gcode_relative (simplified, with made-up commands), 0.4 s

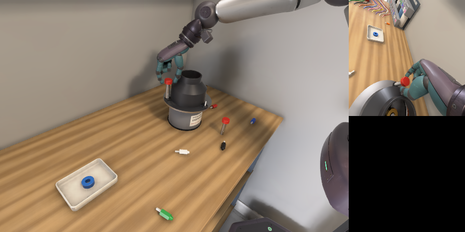R 657 30 192, -1 -2 -100, 71 71 -3, 19, tips 15 23 124, 15 70 125, 6 45 65, -10 41 58, -22 41 53. Base. Camera 311 544 483, 42 -70 -58, -82 -56 8

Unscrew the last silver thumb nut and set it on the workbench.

G91 G1 X-0.2 Y0.2 Z-1.0 A0.1 B-0.4 C-35.6 S19.5
M100 (middle) 0.0 -0.6 5.3
M100 (ring) 0.1 -0.5 4.2
M100 (little) 0.3 -1.1 3.7
